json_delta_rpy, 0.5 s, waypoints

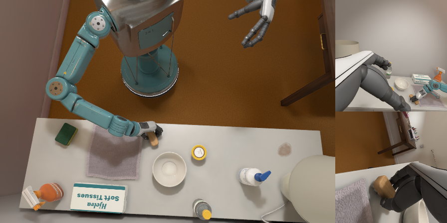R 568 -303 827, 37 -6 -93, 17 99 0, 31, tips 15 23 124, 21 69 125, 4 69 125. L 509 103 1260, -16 -79 -59, -93 32 -18, 96, tips 15 12 123, 21 -106 124, 4 -106 125. Camera 741 -331 1893, -21 14 -97, 57 82 0

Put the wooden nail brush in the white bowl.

{"right": {"position": {"x": -1.9, "y": 0.1, "z": 27.0}, "rotation": {"roll": -0.1, "pitch": 0.1, "yaw": 0.0}, "grip": 0.16, "thumb": {"thumb_x": 1.7, "thumb_y": 17.9, "thumb_z": -4.6}, "index": {"index_x": 0.0, "index_y": -13.0, "index_z": -4.0}, "middle": {"middle_x": 0.2, "middle_y": -5.5, "middle_z": -1.6}}}
